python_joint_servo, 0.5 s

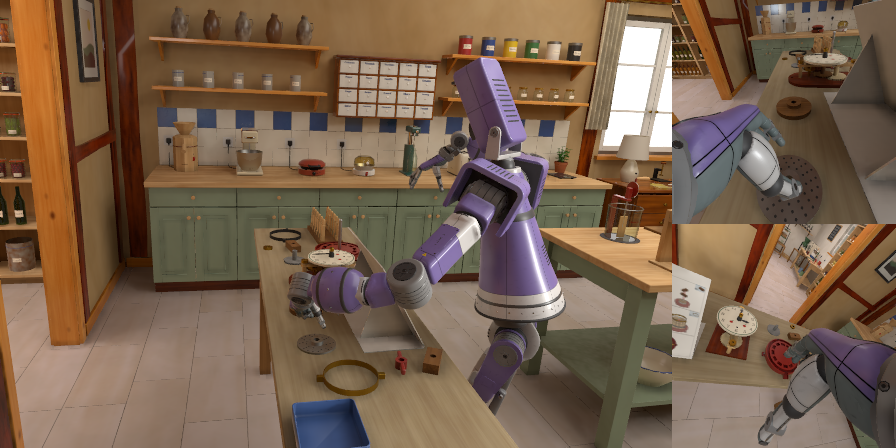R joints 106 97 -79 115 94 -69 4, 374 -401 373, 0 0 -100, 97 26 0, 96, tips 15 -12 123, 21 106 124, 4 106 125, -13 107 122. L joints 31 55 -26 71 106 -63 -36, 427 330 86, -23 -44 -87, -88 47 -1, 37, tips 15 -11 125, 15 -82 125, 6 -44 74, -10 -41 66. Torso joints 528. Base. Camera -284 1526 779, 46 -84 -27, -87 -49 5
right.servo_j([1.847, 1.689, -1.374, 2.008, 1.638, -1.196, 0.075])
right.gripper.move(0.096)
right.move_thumb(0.015, -0.012, 0.123)
right.move_index(0.021, 0.106, 0.124)
right.move_middle(0.004, 0.106, 0.125)
right.move_ring(-0.013, 0.107, 0.122)
left.servo_j([0.540, 0.964, -0.451, 1.237, 1.850, -1.103, -0.628])
left.gripper.move(0.037)
left.move_thumb(0.015, -0.011, 0.125)
left.move_index(0.015, -0.082, 0.125)
left.move_middle(0.006, -0.044, 0.074)
left.move_ring(-0.010, -0.041, 0.066)
torso.move(0.528)
base.move(0.000, 0.000, 0.000)

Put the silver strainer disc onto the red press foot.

right.servo_j([1.846, 1.688, -1.375, 2.007, 1.638, -1.196, 0.075])
left.servo_j([0.552, 0.922, -0.461, 1.164, 1.843, -1.118, -0.683])
left.move_thumb(0.014, -0.011, 0.125)
left.move_index(0.015, -0.082, 0.126)
